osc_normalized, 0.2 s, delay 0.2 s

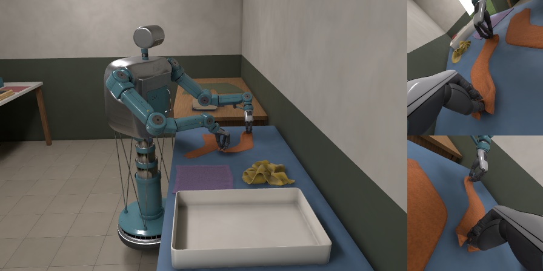R 507 75 40, 2 2 -100, 56 83 3, 0, tips 15 38 125, 21 49 125, 4 49 125. L 544 377 39, 2 -2 -100, -55 83 -2, 0, tips 15 -36 126, 21 -51 126, 4 -50 126. Base. Camera 1241 -1480 791, -45 81 -37, 88 48 -2

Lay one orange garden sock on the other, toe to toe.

[0.001, 0.002, 0.002, 0.000, 0.000, 0.000, 1.00, 0.000, 0.000, 0.000, 0.000, 0.000, 0.000, 0.000, 0.000, 0.000, 0.000, 0.000, 0.000, 0.000, 0.000, 0.000, 1.00, 0.000, -0.012, -0.010, -0.002, 0.009, -0.006, 0.002, 0.006, -0.003, 0.000, 0.000, 0.000]
